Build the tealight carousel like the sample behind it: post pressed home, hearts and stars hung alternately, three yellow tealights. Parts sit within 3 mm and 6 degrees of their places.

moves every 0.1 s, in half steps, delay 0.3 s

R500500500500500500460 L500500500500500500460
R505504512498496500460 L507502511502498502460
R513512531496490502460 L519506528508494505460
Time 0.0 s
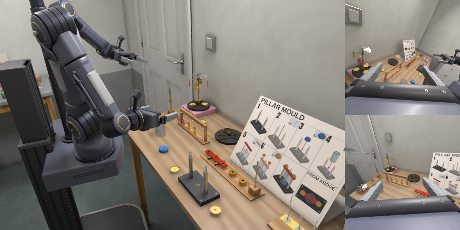C527 R486609465557522579581499442110e420526431 L457593580582520446450477416110e376526567

R525524554492484505500 L533512551515488511460
R537534573489478507500 L547516572520484516460
R542540587485474509460 L556520587524480520500
R545542594485472507473 L561522595524478522500
R545542594484472505500 L559520597524480522500
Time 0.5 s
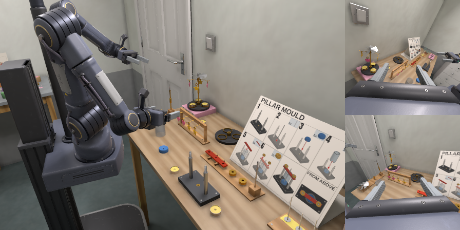C527 R490612472550527583586499449090e424527427 L461595587583528452456481412068e377526568

R547542594484472505500 L559520599522480524500
R547542594482472506500 L557522597520480526500
R544542592482472504500 L552520592518482524500
R544540590482472502500 L543514576516486521500
R544540590482472502500 L531510555511488515500
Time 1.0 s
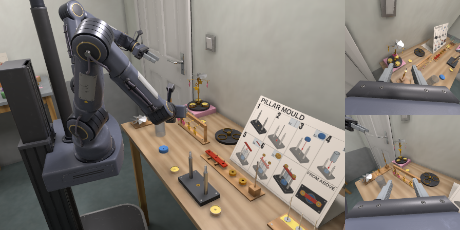C527 R503623497525541588596500473056e447534420 L478600612581553475475493404050e383528577

R544542590482470502500 L517506533507492509500
R544542586484472499500
R546540586484472499500
R546540586482472498500
R544540586482472498500
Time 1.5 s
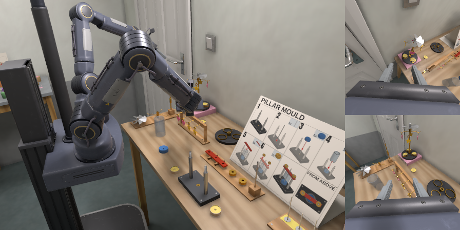C527 R515635521501555583600500499056e473545431 L487604628574566489485500401050e391531585

R546540586484474495500
R548540586486474495500 L498498498
R548540584485472493500
R543552576485472493500
R533566559487476493500
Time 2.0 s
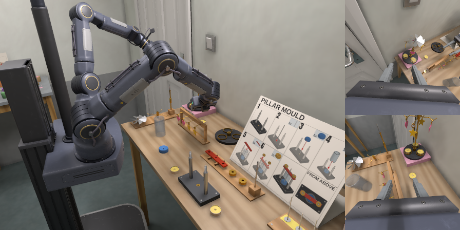C527 R527646544482568571597500525056e488558459 L487604628574566489485500401050e391531585

R521566536492484495500
R511554515496490496500
R504532502
R502514496500500498500
R500498498
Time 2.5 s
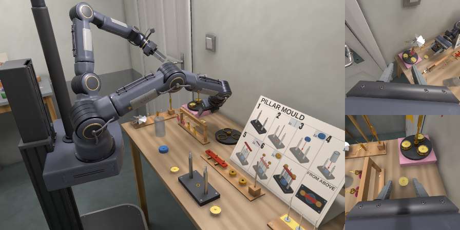C527 R536662560470576558589501545056e495583483 L487604628574566489485500401050e391531585

hold
hold
hold
hold
R497496494 L497496494
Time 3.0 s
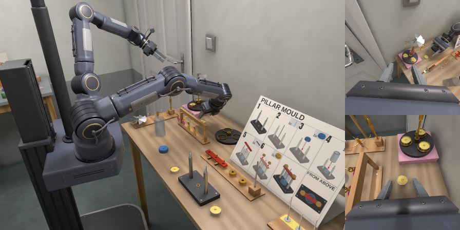C527 R536665560471577557589500546056e495587485 L487604628574566489485500401050e391531585

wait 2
R500498498
hold
R498502500
R493514507
R487526515
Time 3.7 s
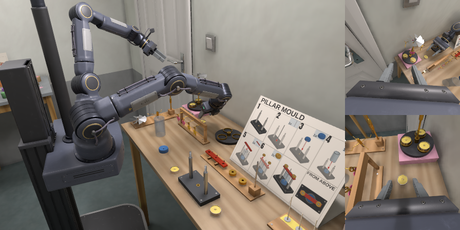C527 R536664560471577557589500546056e495587485 L487604627574566489485500401050e391531585

R484534522
R484536522
R489532513
R495526507
R498514500
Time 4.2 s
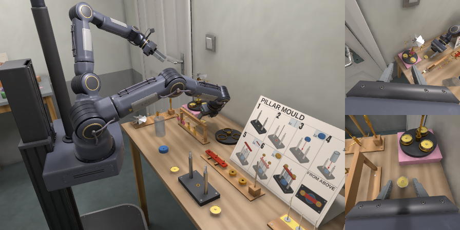C527 R534669563471577557589500546056e495590487 L487604627574566489485500401050e391531585

hold
hold
R498498498500500500479
R498498498
hold
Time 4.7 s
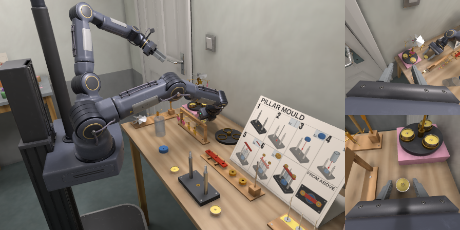C527 R533675565471577557589500546056e495594489 L487604627574566489485500401050e391531585

hold
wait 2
R502494496502500500497
R507478493502502500500
R521462484500508500500
R549456469500520500500
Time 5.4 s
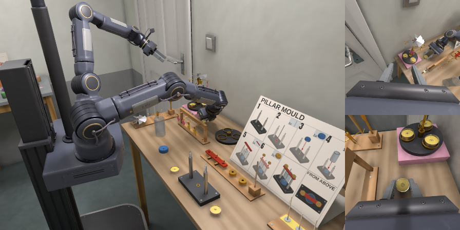C527 R533675565471577557589500546037e495594489 L487604627574566489485500401050e391531585

R576460453500530500500
R587464440500534500500
R584466432500538500500
R569478422500538500500
R556490411500538498500
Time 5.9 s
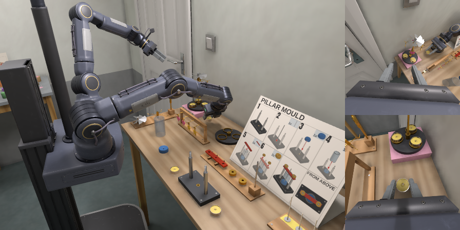C527 R543667560478576561594500534036e496590484 L486604627574566489485500401050e391531585

R537506402500536498500
R522512408500534500500
R511514423500526500500
R503510447500516500500 L498498498
R500506472500508500500
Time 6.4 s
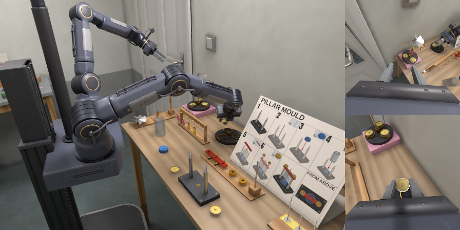C527 R560663539500577564600500501036e498581470 L487604627574566489485500401050e391531585

hold
hold
hold
hold
hold
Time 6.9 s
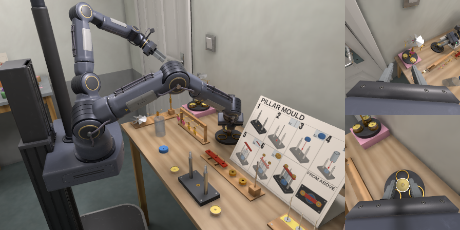C527 R561666527508577564599500487036e498576462 L486604627574566489485500401050e391531585

hold
R498500500
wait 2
R500498502
R501500514
R501502530
R499506538
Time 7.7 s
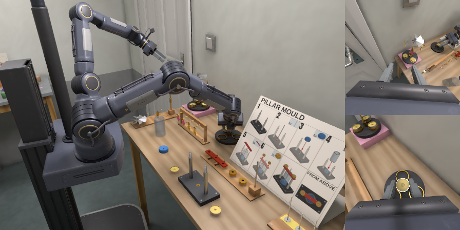C527 R561666527508577564599500487036e498576463 L486604627574566489485500401050e391531585

R501508536
R502512522
R499516510
R498516502
R498516498
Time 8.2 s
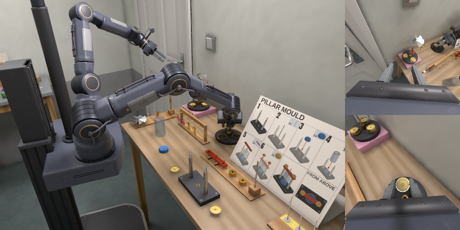C527 R562668535508577564599500487036e498580468 L486604627574566489485500401050e391531585

R500508498
hold
hold
hold
R498498498500500500510
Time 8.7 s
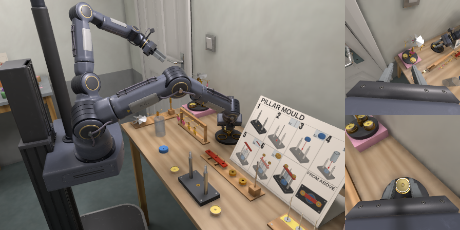C527 R563672536508577564599500487036e499583469 L486604627574566489485500401050e391531585

hold
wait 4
R497492492
R496480480
R493470464500496500500
R488466453500492500500
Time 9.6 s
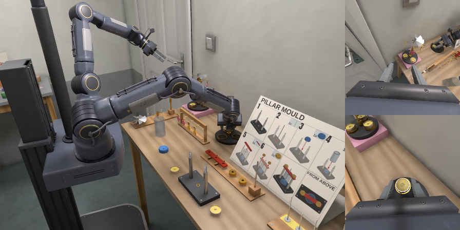C527 R562671536508577564599500487046e499583469 L486604627574566489485500401050e391531585

R482468459500482500510
R476470478500470500500
R473472494500462500500
R472472498500460500500
R472470497498460500500
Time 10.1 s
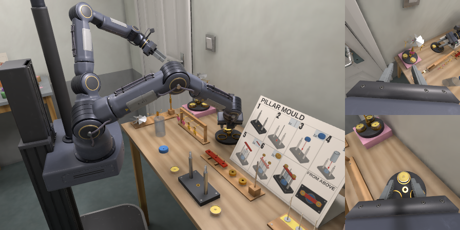C527 R560665528504577564600500493046e498576463 L486603627574566489485500401050e391531585

R472470497498460500500
R472472497500460500500
R472472497500460500500
R463468491500462500500
R448464483498472498500
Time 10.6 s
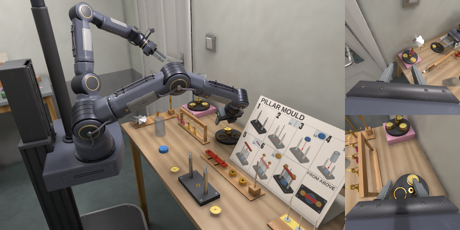C527 R553657527482577561596500528056e498578464 L486604627574566489485500401050e391531585

R446468475498490498500
R453480472500516500500
R463492471500534500500
R471496472498540500500
R474498474498540500500
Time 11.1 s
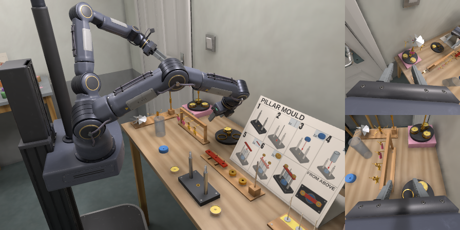C527 R543650524468578553585499552056e496572463 L486604627574566489485500401050e391531585

R474500474500540500500
R473500472500542500500
R473498472500540500500
R474498474498540500500
R474498474498540500500
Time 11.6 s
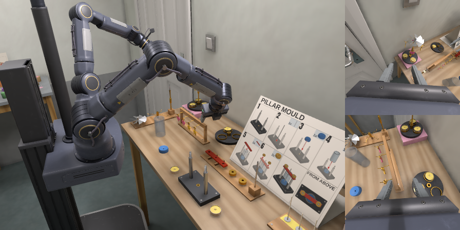C527 R535649518487578561598500521056e487556453 L486604627574566489485500401050e391531585

R474498474500540500500
R473500472500538500500
R473500470498540500500
R473498472498540500500
R473498472500540500500
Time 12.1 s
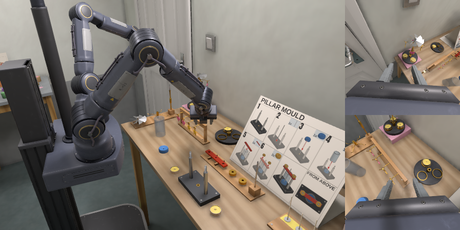C527 R528649511510579561599500484056e477546446 L486604627574566489485500401050e391531585

R473500472500540500500
R473500470500540500500
R471500470500538502500
R471500468498540502500
R471500468498540500500
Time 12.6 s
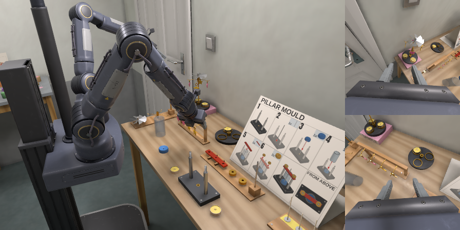C527 R522649504531579553586500450056e470540440 L486604627574566489485500401050e391531585

R473498468500540500500
R473498468500540500500
R471500470500540500500
R469500471500540500500
R469500469500538502500
